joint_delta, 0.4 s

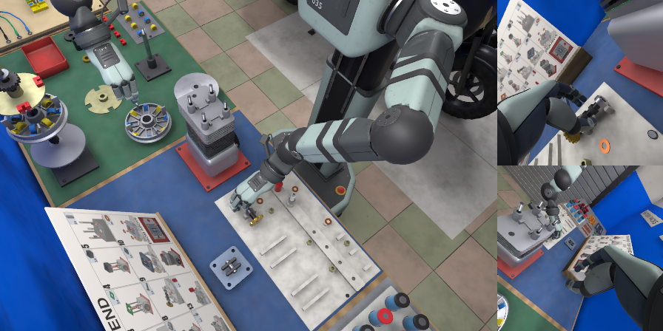R joints 116 11 33 50 -6 -68 -78, 615 -78 295, -1 0 -100, 0 100 0, 11, tips 13 23 105, 13 56 106, 5 37 63, -8 33 56. L joints 99 32 36 114 20 55 -29, 496 176 36, 17 0 -98, -98 0 -17, 32, tips 13 -17 104, 20 -62 106, 5 -62 105, -8 -34 55. Torso joints 825. Base. Camera 723 452 880, -31 -37 -88, -80 59 4

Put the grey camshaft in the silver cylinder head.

R500500500500500500500499t500500500i500500500m500501499r500500499 L484490487485470504488499t500499500i500502500m500502500r499500501 B500500500
